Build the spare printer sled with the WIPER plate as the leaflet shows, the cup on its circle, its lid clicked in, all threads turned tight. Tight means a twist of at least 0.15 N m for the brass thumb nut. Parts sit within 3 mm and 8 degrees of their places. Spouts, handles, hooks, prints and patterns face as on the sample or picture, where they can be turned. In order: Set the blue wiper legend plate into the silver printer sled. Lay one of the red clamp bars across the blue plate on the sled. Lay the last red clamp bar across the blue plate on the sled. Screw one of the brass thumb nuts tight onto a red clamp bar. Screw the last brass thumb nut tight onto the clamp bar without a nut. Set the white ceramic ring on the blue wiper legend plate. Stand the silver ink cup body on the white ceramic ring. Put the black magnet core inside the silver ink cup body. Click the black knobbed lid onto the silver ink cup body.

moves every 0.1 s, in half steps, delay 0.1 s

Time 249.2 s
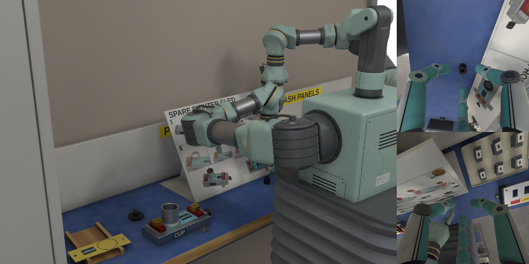C519 R566614650500600500599500483035t500475646i522512647m478513647e635553638 L556653611500600499401500512057t500536646i531482646m469482646e501605568

hold
hold
hold
hold
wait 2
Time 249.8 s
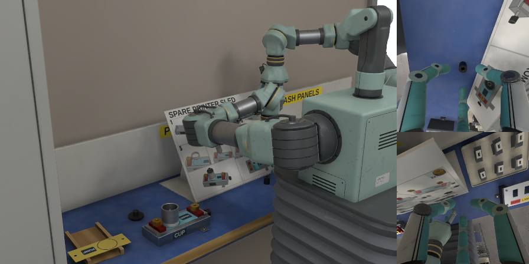C519 R566614650500600500599500483035t500475646i522512647m478513647e635553638 L557654611500600500401500513057t500536646i531482646m469482646e502605569

hold
hold
L496498494
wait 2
L497498496
hold
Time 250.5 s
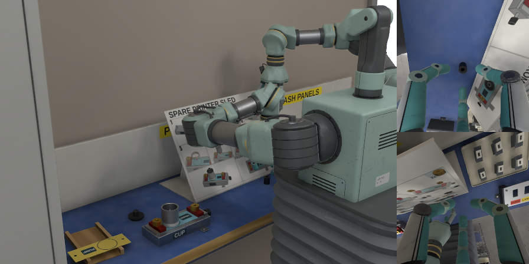C519 R566614650500600500599500483035t500475646i522512647m478513647e635553638 L556654611500600500401500513057t500536646i531482646m469482646e502605568

hold
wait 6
L501508498500502500500t500493500i493504500m507504500
L501520498500504500500t500497500i497502499m504502499
L502530496500506500500t500487496i483510494m517510494
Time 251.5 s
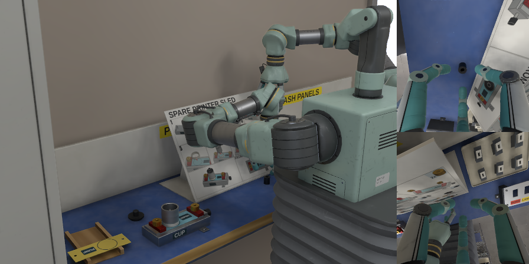C519 R566614650500600500599500483035t500475646i522512647m478513647e635553638 L556654611500600500401500513050t500533646i529484646m471483647e502606568

L502534496t500496500i496502500m504502500
L500534496t500498501
L499530497t500500502i502499503m498499503
L499522497t500498499i496502499m504502499
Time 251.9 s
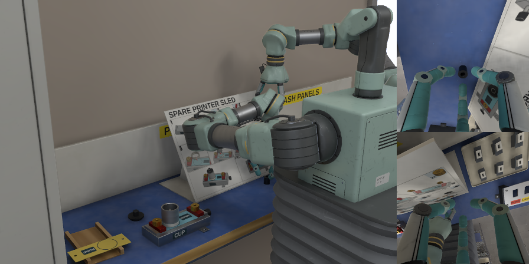C519 R566614650500600500599500483035t500475646i522512647m478513647e635553638 L556659611500600500401500516037t500528646i523487646m478487646e502609568

Lt500485494i480511491m520512490
Lt500497500i496502499m504502499
Lt500491498i490506496m510506496
Lt500507504i510494505m489493505
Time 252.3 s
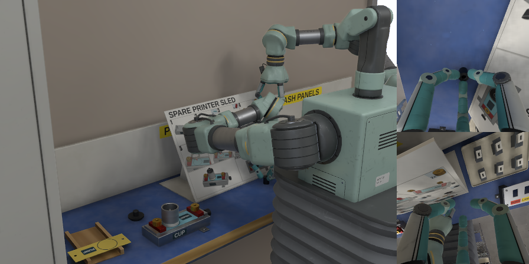C519 R566614650500600500599500483035t500475646i522512647m478513647e635553638 L556662611500600500401500516019t500520644i514492643m486492643e502611567

Li511494505m488493505
Lt500504502i506497504m494496504
Lt500496498i495503498m506503498
Lt500496499i496502499m504502499
